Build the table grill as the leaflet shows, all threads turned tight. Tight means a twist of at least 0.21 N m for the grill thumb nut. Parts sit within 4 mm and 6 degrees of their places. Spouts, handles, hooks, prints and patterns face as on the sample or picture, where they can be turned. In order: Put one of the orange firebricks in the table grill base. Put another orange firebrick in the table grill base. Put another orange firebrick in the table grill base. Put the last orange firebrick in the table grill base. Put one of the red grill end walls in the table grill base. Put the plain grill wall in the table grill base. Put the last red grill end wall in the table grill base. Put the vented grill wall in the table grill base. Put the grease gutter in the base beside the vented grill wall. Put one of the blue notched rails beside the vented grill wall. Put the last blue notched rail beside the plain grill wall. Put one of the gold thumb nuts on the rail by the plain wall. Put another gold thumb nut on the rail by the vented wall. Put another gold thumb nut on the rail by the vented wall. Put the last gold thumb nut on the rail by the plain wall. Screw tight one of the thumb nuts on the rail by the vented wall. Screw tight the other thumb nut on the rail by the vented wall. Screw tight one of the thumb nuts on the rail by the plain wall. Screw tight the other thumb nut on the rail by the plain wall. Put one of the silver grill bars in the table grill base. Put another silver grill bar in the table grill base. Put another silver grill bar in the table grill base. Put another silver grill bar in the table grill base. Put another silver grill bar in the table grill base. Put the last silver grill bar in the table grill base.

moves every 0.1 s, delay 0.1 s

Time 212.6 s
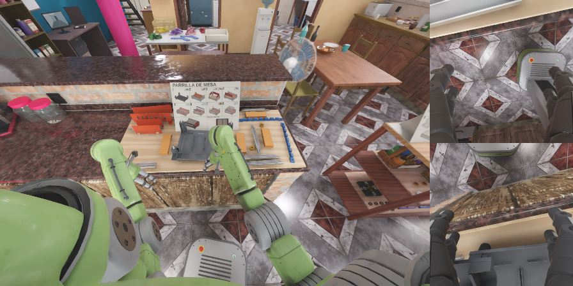C552 R507660340500600500402500517126t518426647i518574647m482574647r482426647e537613271 L410661323500600500599500483126t518574647i518426647m482426647r482574647e450618261

R501499499 L501499499
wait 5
R501498498 L501498500
R502491495t500506500i500494500m500494500r500506500 L500494506
R503482493t500512500i500489500m500489500r500511500 L499487515
R504468495502500501500t500511500i500489500m500489500r500511500 L497479526
R505457499504500502500t500509499i500490499m500490499r500510499 L497471536e483486535
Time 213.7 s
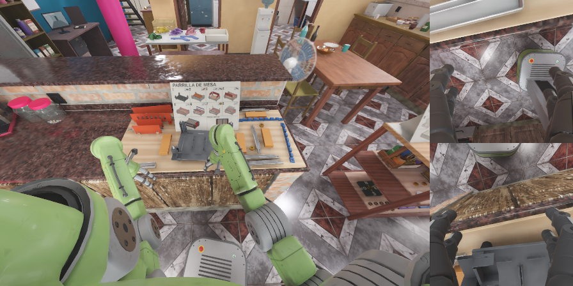C552 R507657339500600500402500517119t518433647i518567647m482567647r482433647e538612270 L409658326500600500599500483126t518574647i518426647m482426647r482574647e448616264

R510455501507500503500t500506500i500489500m500489500r500511500 L496466543
R516462502507500503500t500505500i500489500m500489500r500511500 L496466545
R519476499500500500500t500505500i500488500m500488500r500512500e505488501 L496470539e491484523
R518488496492500497500t500507500i500489500m500489500r500511500 L497473531
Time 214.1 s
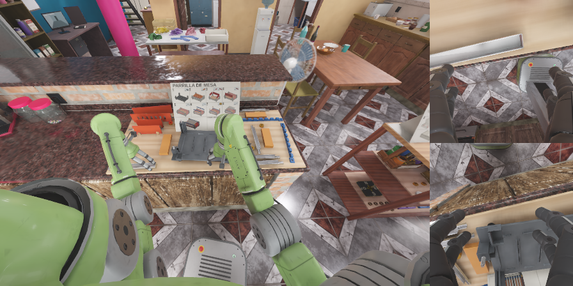C552 R511640339496600509402494517095t518443647i518554647m482554647r482446647e540606267 L407646343501600499599499483126t518574647i518426647m482426647r482574647e441608279

R513498496492500496500t500508500i500489500m500489500r500511500 L498483520501500500500
R507502497496500498500t500508500i500489500m500489500r500511500e500497506 L500491510
R503503497498500499500t500509500i500495500m500495500r500505500e500504503 L500496502
Rt500509500i500495500m500495500r500505500
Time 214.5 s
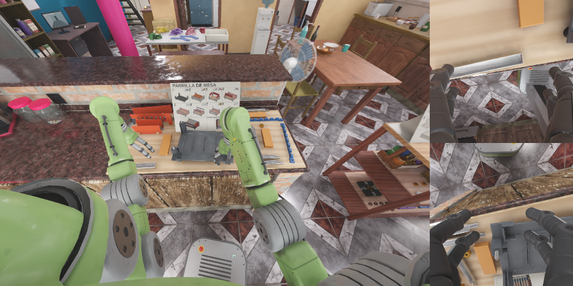C552 R517638338499600500402499517072t518452647i518540647m482540647r482460647e541601268 L406639353500600500599500483126t518574647i518426647m482426647r482574647e438602287

Rt500509500 L501498498
Rt500502499i500494499m500494499r500506499
Rt500511498i500481496m500481496r500519496
Rt500502500i500498500m500498500r500503500
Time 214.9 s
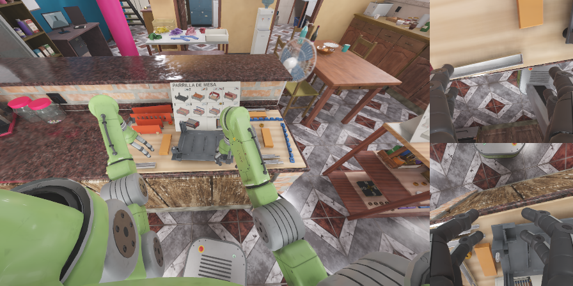C552 R517638338500600500402500517057t518462647i518535647m482535647r482465647e541602269 L406638353500600500599500483126t518574647i518426647m482426647r482574647e438601288

R502499499t500501501i500505501m500505501r500495501
R502499498 L501498498
hold
hold
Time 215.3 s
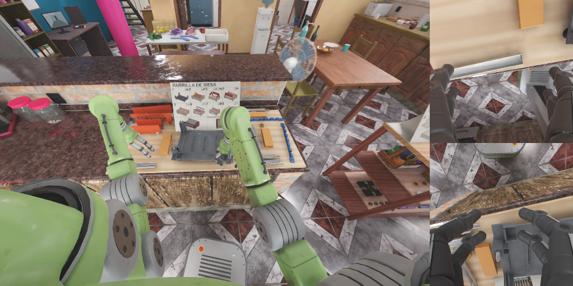C552 R517638338500600500402500517053t518465647i518533647m482533647r482467647e541601269 L406638353500600500599500483126t518574647i518426647m482426647r482574647e438601288

hold
Ri500501500m500501500r500499500
R501497499 L501497499
R501491499e500492500 L501490499e501489500
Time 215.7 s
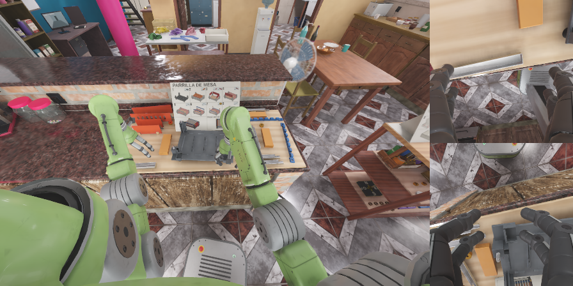C552 R517638338500600500402500517054t518464647i518535647m482535647r482465647e541601269 L406638353500600500599500483126t518574647i518426647m482426647r482574647e438601288

R501483499e500484500 L501482498e501481500
R501478498e500479500 L501478498e500478500
R501480497e500481500 L501481498e500482501
R501486498e500487501 L501486498e500488501
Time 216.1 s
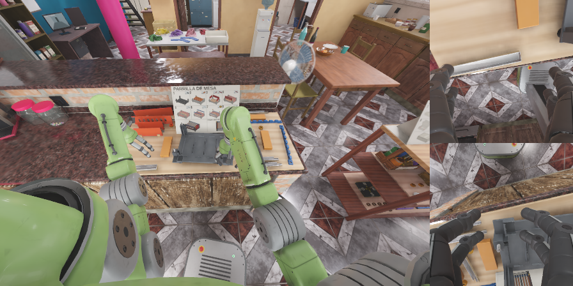C552 R517638338500600500402500517055t518464647i518535647m482535647r482465647e541602269 L406638353500600500599500483126t518574647i518426647m482426647r482574647e438602287

Le500495501
hold
hold
hold
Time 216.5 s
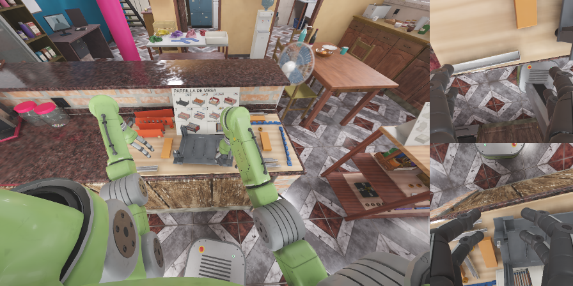C552 R517638338500600500402500517055t518464647i518535647m482535647r482465647e541601269 L406638353500600500599500483126t518574647i518426647m482426647r482574647e438601287

hold
B502498503
B509493513
B520485528
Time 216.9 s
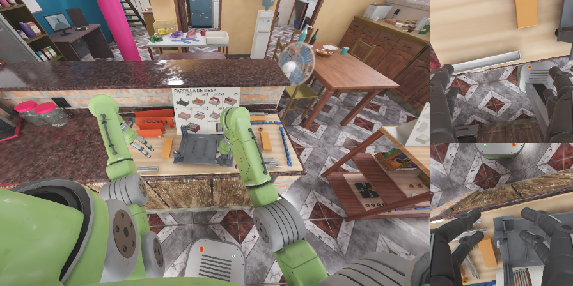C551 R517638338500600500402500517055t518464647i518535647m482535647r482465647e541601269 L406638353500600500599500483126t518574647i518426647m482426647r482574647e439601288

B531478544
L505500504 B540471556
B548467566
B552464571
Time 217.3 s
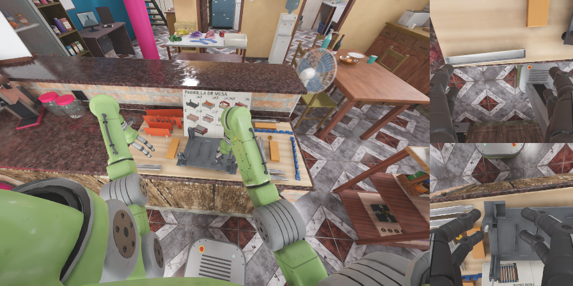C551 R518638338500600500402500517055t518464647i518535647m482535647r482465647e541602268 L407638354500600501599500483126t518574647i518426647m482426647r482574647e439601288

B554463574
B552464572
B548468566
B540473556
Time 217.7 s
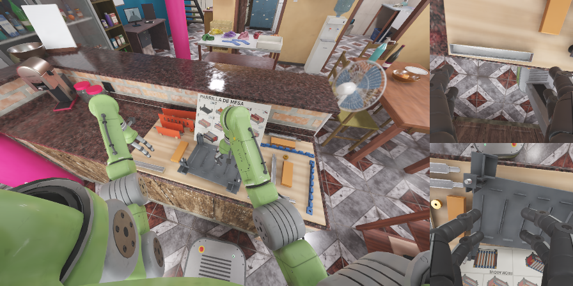C552 R517638338500600500402500517055t518464647i518535647m482535647r482465647e538601266 L406638353500600500599500483126t518574647i518426647m482426647r482574647e436601287

B530478544
B520485529
B509493513
R498498496
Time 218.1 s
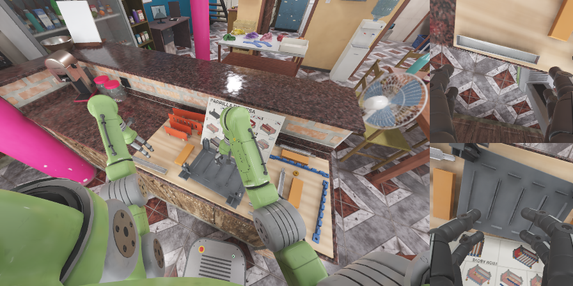C552 R516638337500600499402500517055t518464647i518535647m482535647r482465647e539601266 L405638352500600500599500483126t518574647i518426647m482426647r482574647e437601285

hold
hold
hold
hold
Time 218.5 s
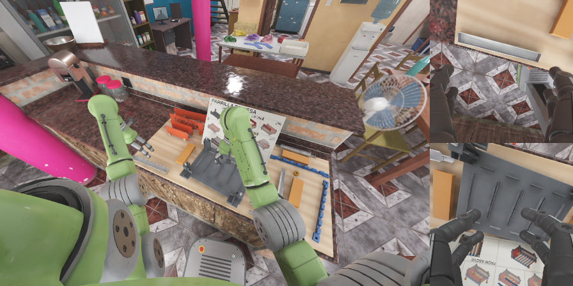C551 R517638338500600500402500517055t518464647i518535647m482535647r482465647e542601270 L406638353501600501599500483126t518574647i518426647m482426647r482574647e439601288

hold
hold
hold
hold
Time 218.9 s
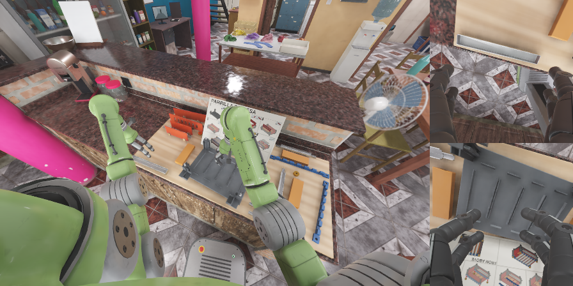C552 R517638338500600499402500517055t518464647i518535647m482535647r482465647e540601269 L406638353500600500599500483126t518574647i518426647m482426647r482574647e438601287

hold
hold
hold
hold
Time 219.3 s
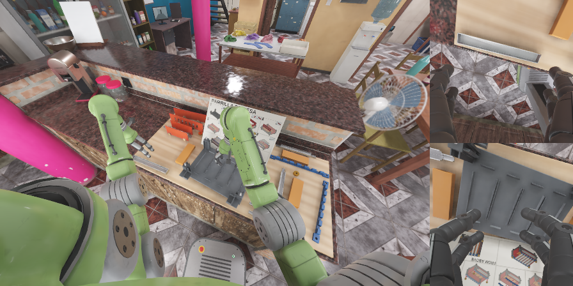C552 R517638338500600500402500517055t518464647i518535647m482535647r482465647e541601269 L406638353500600500599500483126t518574647i518426647m482426647r482574647e438601288

hold
hold
R509501496
R519504493500501500500
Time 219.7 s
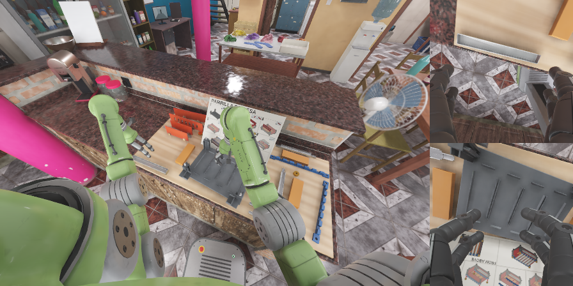C552 R517638338500600500402500517055t518464647i518535647m482535647r482465647e541601269 L406638353500600500599500483126t518574647i518426647m482426647r482574647e438601287

R533507491500502500500
R545509490500504500500
R552512489500505500500
R553514488500506500500
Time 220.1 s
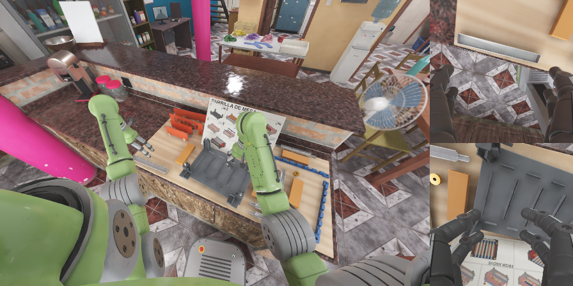C552 R532641335499600500402499521055t518464647i518535647m482535647r482465647e546604264 L406638353500600500599500483126t518574647i518426647m482426647r482574647e438601287

R553515487500506499500
R552516486500506499500
R552517486500506499500
R553516487500507499500
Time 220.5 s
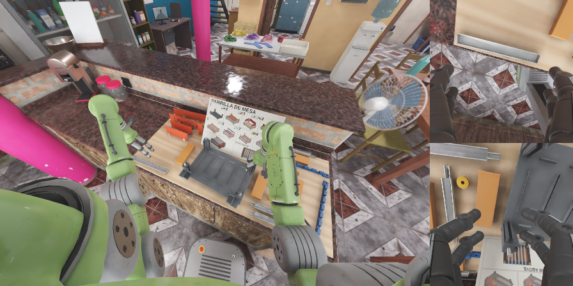C552 R551647330499600500404499529055t518464647i518535647m482535647r482465647e552609257 L406638353500600500599500483126t518574647i518426647m482426647r482574647e438601288

R553516487500507499500 L501499499
R553517487500506499500
R552518487500506499500
R551517487500506499500
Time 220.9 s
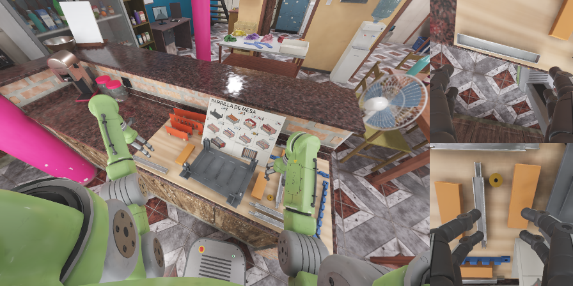C552 R576655325499600500408499538055t518464647i518535647m482535647r482465647e556614253 L406638353500600500599500483126t518574647i518426647m482426647r482574647e438601288

R551518487500506499500
R549520487500506500500
R543520489500505500500
R534518491500504499500
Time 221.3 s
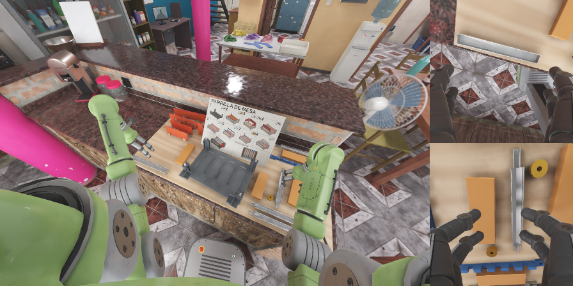C552 R596663320499600500411499547055t518464647i518535647m482535647r482465647e561618253 L406638353500600500599500483126t518574647i518426647m482426647r482574647e438601288

R521513494500503499500e506511503 Le500499501
R509507497
R502502499
R500500499500500499500
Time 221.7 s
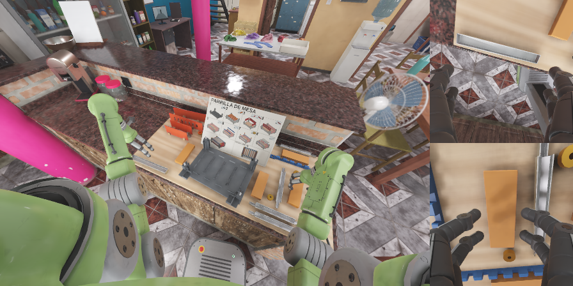C552 R604667318499600500413499549055t518464647i518535647m482535647r482465647e563621254 L406637353500600500599500483126t518574647i518426647m482426647r482574647e438600287

hold
hold
R500505499
R500511499
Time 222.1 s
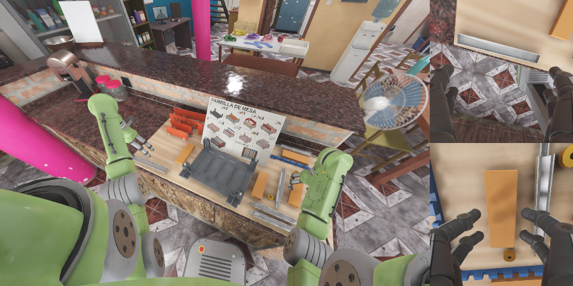C552 R604667318500600500413500549055t518464647i518535647m482535647r482465647e563621254 L406637353500600500599500483126t518574647i518426647m482426647r482574647e438600288

R500515499
R500516499
R500515499
R500512499
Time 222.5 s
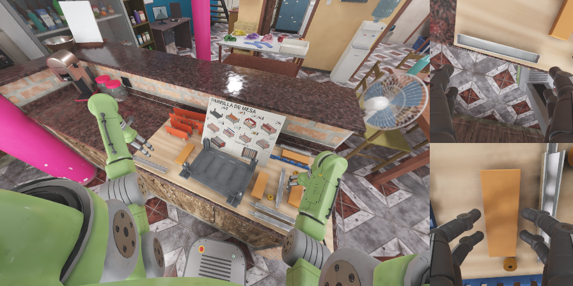C552 R604674318500600500413500549055t518464647i518535647m482535647r482465647e563623254 L406637353500600500599500483126t518574647i518426647m482426647r482574647e438600287

R500507499
R500502499
hold
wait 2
Rt500503500i500497500m500497500r500503500
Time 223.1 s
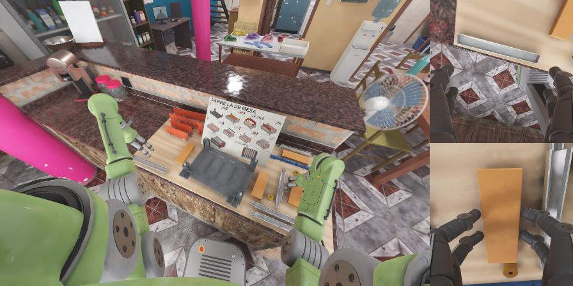C552 R604676318500600500413500549055t518464647i518535647m482535647r482465647e563625253 L406637353500600500599500483126t518574647i518426647m482426647r482574647e438600288

Rt500505500i500495500m500495500r500505500
Rt500505500i500495500m500495500r500505500
Rt500501500i500499500m500499500r500501500
Rt500511497i500484496m500485496r500515496
Rt500522493i500469490m500469490r500531490
Rt500530488i500459482m500459482r500541482
Rt500529489m500460483r500540483
Ri500460483
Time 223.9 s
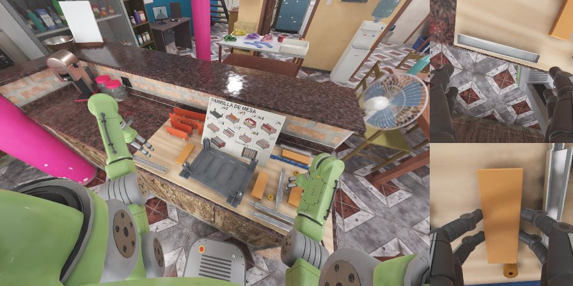C552 R604677318500600500413500549045t518470646i518531646m482531646r482469646e563625253 L406637353500600500599500483126t518574647i518426647m482426647r482574647e438600287

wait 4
R500498499
hold
hold
hold
R499489499
R498478500
R492469504
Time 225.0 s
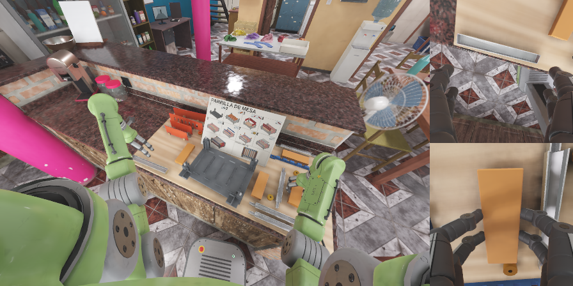C552 R603674318500600500413500549045t518470646i518531646m482531646r482470646e563625253 L406637353500600500599500483126t518574647i518426647m482426647r482574647e438600287

R484463509
R473460516
R465461521
R460464525
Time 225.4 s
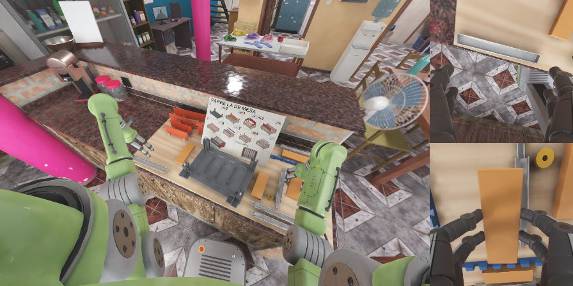C552 R595659323500600500413500549045t518470646i518531646m482531646r482470646e562619256 L406637353500600500599500483126t518574647i518426647m482426647r482574647e438600288

R459466526
R459468526
R458469525
R456473524
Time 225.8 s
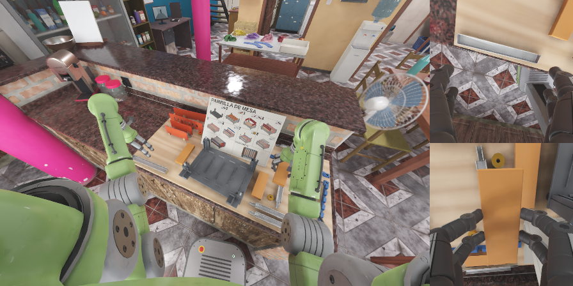C552 R578646334500600500413501549045t518470646i518531646m482531646r482470646e560610263 L406637353500600500599500483126t518574647i518426647m482426647r482574647e438600287

R453476523
R450481522
R448487519
R447496516e482493515
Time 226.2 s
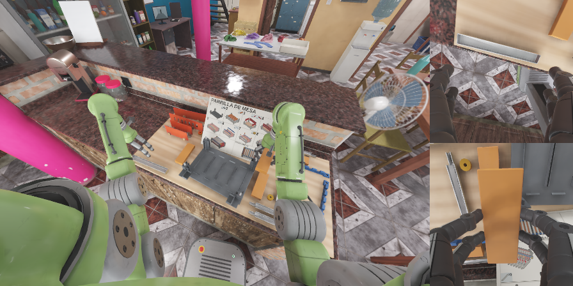C552 R561638343500600500413501549045t518470646i518531646m482531646r482470646e555603271 L406637353500600500599500483126t518574647i518426647m482426647r482574647e438600287

R446503512e481496511
R447513507e481502507
R448520503e481508505 Le500499501
R450526500
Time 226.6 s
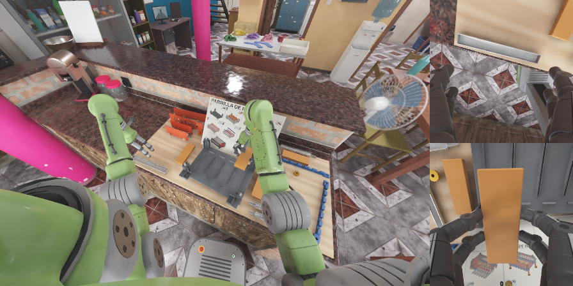C552 R536641349501600499413501549045t518470646i518531646m482531646r482470646e547601276 L406637353500600500599500483126t518574647i518426647m482426647r482574647e438600287

R451528499
R452529498
R453528499501501501500
R458525499e483510503
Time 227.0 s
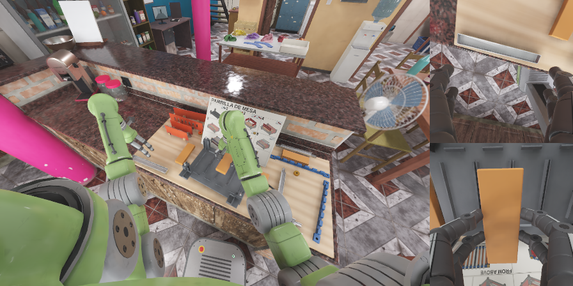C552 R514653349501600499413501550045t518470646i518531646m482531646r482470646e539608278 L406637353500600500599500483126t518574647i518426647m482426647r482574647e438599287

R466521498
R479514498
R490507498
R498501499
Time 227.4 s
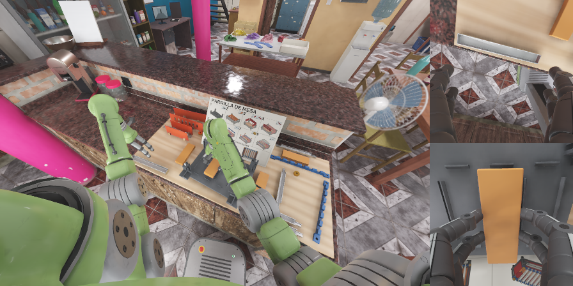C552 R502661349501600499414501550045t518470646i518531646m482531646r482470646e533612279 L406638353500600500599500483126t518574647i518426647m482426647r482574647e439599287

hold
hold
hold
hold
hold
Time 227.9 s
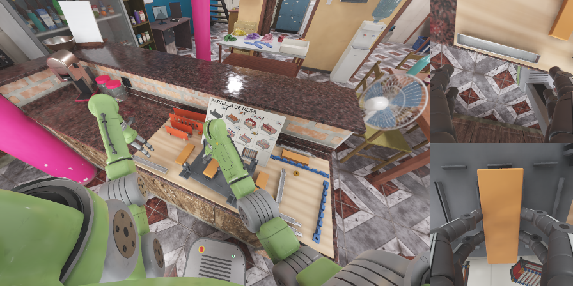C552 R501661349500600500413500550045t518470646i518531646m482531646r482470646e532612280 L406638353500600500599500483126t518574647i518426647m482426647r482574647e438599287

R501499498
R502499498
hold
hold
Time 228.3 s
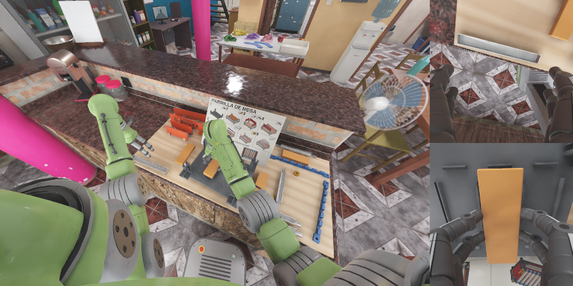C552 R502662349500600500413500550045t518470646i518531646m482531646r482470646e533613279 L406638353500600500599500483126t518574647i518426647m482426647r482574647e438599287

hold
R501503498
R501508498500499500500
R501510498
R501508499
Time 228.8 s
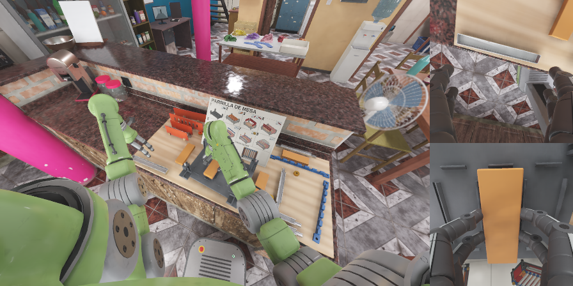C552 R502664349500600500413500550045t518470646i518531646m482531646r482470646e533614279 L406638353500600500599500483126t518574647i518426647m482426647r482574647e438599287

R501507499
R501505499
hold
hold
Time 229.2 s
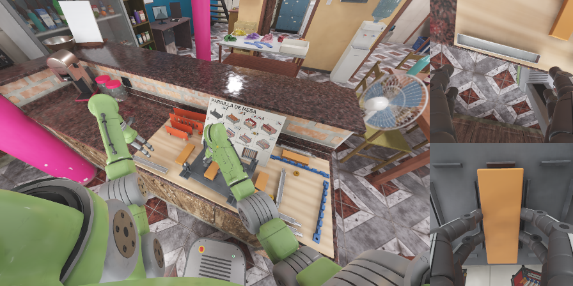C552 R502667349500600500413500549045t518470646i518531646m482531646r482470646e533615279 L406638353500600500599500483126t518574647i518426647m482426647r482574647e438599287

R501499498
hold
R501500499t500521493i500468489m500469489r500531489
Rt500507499i500489498m500489498r500511498
Rt500499500i500501500m500501500r500499500
Rt500499500i500501500m500501500r500499500
Rt500499500i500501500m500501500r500499500
Rt500498500i500502500m500502500r500499500
R501499498r500499500
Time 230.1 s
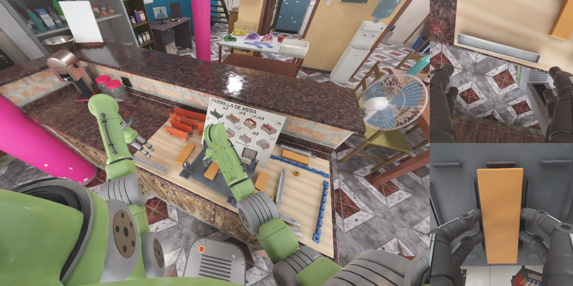C552 R502668349500600500413500549051t518467646i518534646m482533646r482467646e533616279 L406638353500600500599500483126t518574647i518426647m482426647r482574647e438599287

R501493498r500499500
R500486499
R500479499
R501473499r500499500
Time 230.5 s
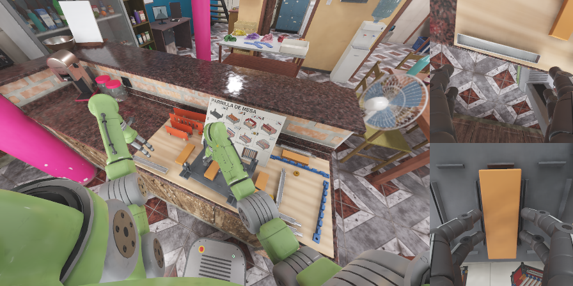C552 R502664349500600500413500549053t518466646i518535646m482535646r482466646e533615279 L406638353500600500599500483126t518574647i518426647m482426647r482574647e438599287

R501465499t500499500
R501460498
R501463498
R501470499
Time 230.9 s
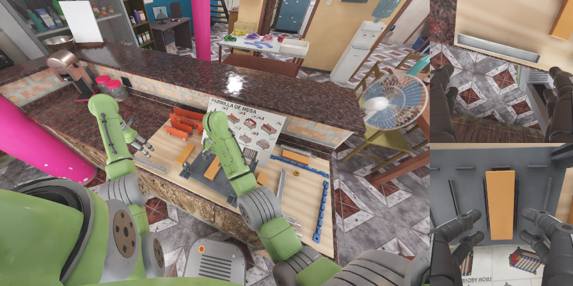C552 R502650349500600500413500549054t518465646i518535646m482535646r482465646e532608280 L406638353500600500599500483126t518574647i518426647m482426647r482574647e438599287

R501480499
R501489499
R501496499
hold
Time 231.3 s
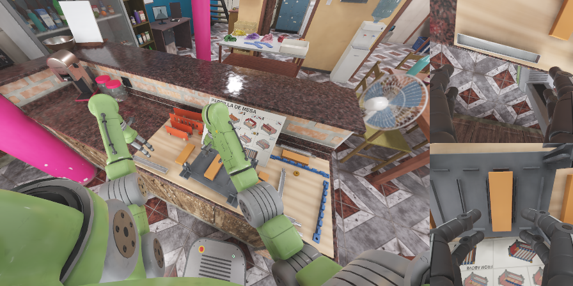C552 R502642349500600500413500549054t518465646i518535646m482535646r482465646e532602281 L406638353500600500599500483126t518574647i518426647m482426647r482574647e438599287

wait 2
Ri500501501m500501501r500499501
Rt500489502i500511502m500511502r500489502
Rt500465499i500533499m500533499r500467499
Rt500451490i500553489m500553489r500447489
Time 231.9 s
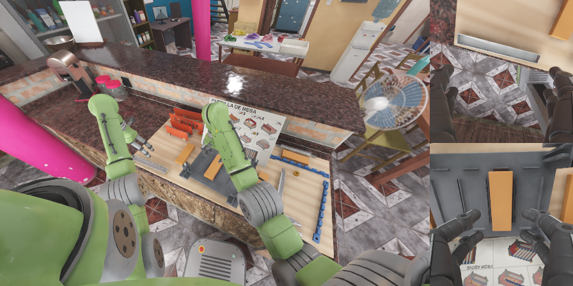C552 R502642349500600500413500549060t518462647i518538647m482538647r482462647e532602281 L406638353500600500599500483126t518574647i518426647m482426647r482574647e438599287

Rt500449480i500553482m500553482r500447482
Rt500468483i500536482m500537482r500463482
hold
Rt500491493
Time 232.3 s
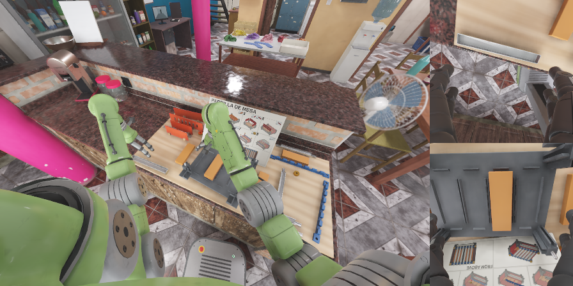C552 R502642349500600500413500549126t518408634i518596634m482596633r482404633e532602281 L406638353500600500599500483126t518574647i518426647m482426647r482574647e438599287

Rt500497496
Rt500499498i500502499
hold
R502499498t500502501i500496503m500497502r500503502
R510499497t500508507i500489507m500490506r500510506
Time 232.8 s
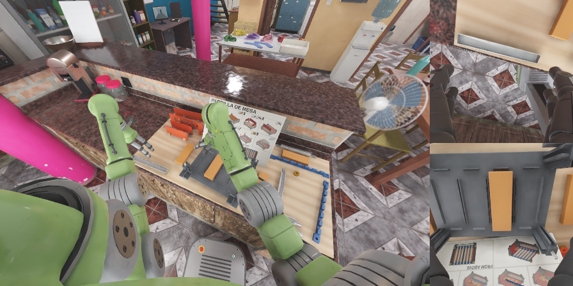C552 R502642349500600500413500549126t518400628i518603629m482602629r482398629e532602281 L406638353500600500599500483126t518574647i518426647m482426647r482574647e438599287

R520499495t500511510i500487508m500487508r500513508
R534499492t500506505i500490506m500489507r500511507
R545499490t500506504i500497501m500496502r500504502
R552499489500499500500i500498501m500498501r500502501
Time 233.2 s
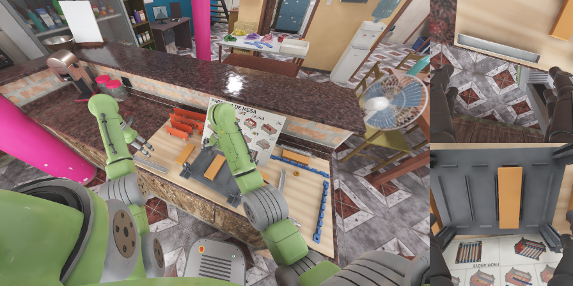C552 R509642348500600500413500549126t518409636i518590637m482590636r482410636e536603278 L406638353500600500599500483126t518574647i518426647m482426647r482574647e439599287

R555499489t500506503i500493503m500493503r500506503
R556500489t500501501i500499501m500499501r500501501
R556500490t500504502i500494504m500493504r500507504
R556500490500499499500t500499499i500502499m500502499r500498499
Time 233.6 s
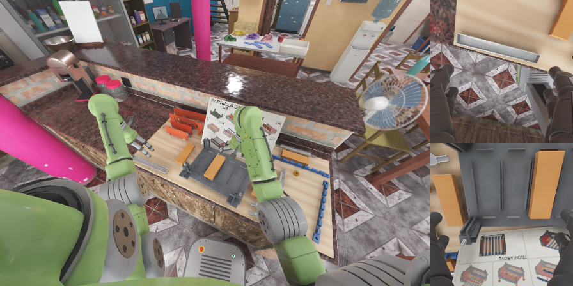C552 R531642344499600500413499549126t518414639i518585639m482585639r482414639e545604271 L406637353500600500599500483126t518574647i518426647m482426647r482574647e438599287

R556499489m500502499r500498499e517502491 Le500499501
R556499489499499499500e516504493 Le500503502
R556499489t500499500
R556500491500499499500
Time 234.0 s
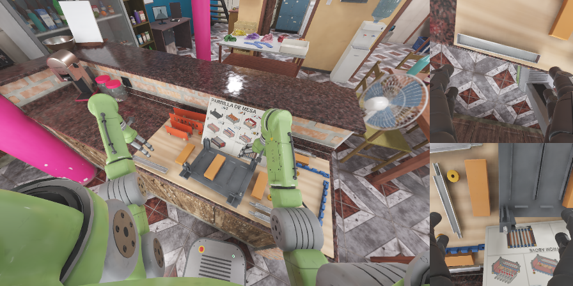C552 R551642340499600501412499548126t518413638i518586638m482586639r482413638e553605266 L406637353500600500599500483126t518574647i518426647m482426647r482574647e438599287

R557502493500499499500
R556505496
R555508501500499499500
R553512507
